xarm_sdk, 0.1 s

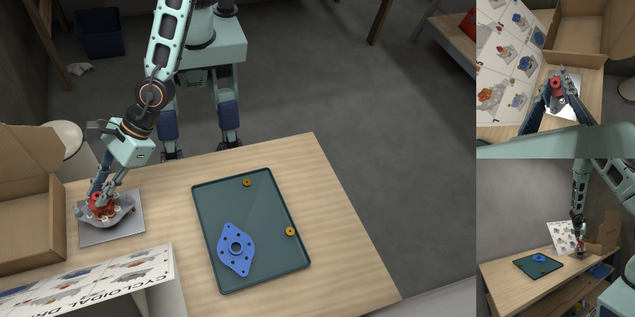R 515 -313 132, 30 -60 -74, -90 -44 0, 23. Base. Camera 905 -142 806, -51 21 -83, 27 96 8
arm.set_servo_cartesian([514.7, -312.7, 132.4, -179.8, -42.2, -63.7])
arm.set_gripper_position(140)
base.move(0.0, 0.0, 0.0)

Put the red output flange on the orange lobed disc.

arm.set_servo_cartesian([515.8, -311.7, 118.2, -180.0, -42.4, -63.6])
arm.set_gripper_position(0)
base.move(0.0, -0.1, 0.0)
